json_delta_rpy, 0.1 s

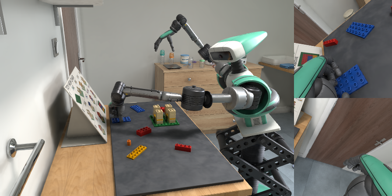R 541 -278 312, 0 -1 -100, 100 0 0, 96, tips 15 -12 123, 21 106 124, 4 106 125, -13 107 122, -28 104 102. L 714 254 15, 1 0 -100, -39 92 0, 24, tips 16 -20 106, 17 -74 108, 7 -43 74, -10 -40 66, -21 -39 60. Base. Camera 391 1316 513, 16 -93 -32, -99 -17 -1

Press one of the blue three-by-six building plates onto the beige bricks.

{"left": {"index": {"index_x": -1.0, "index_y": 0.2, "index_z": -0.5}}}
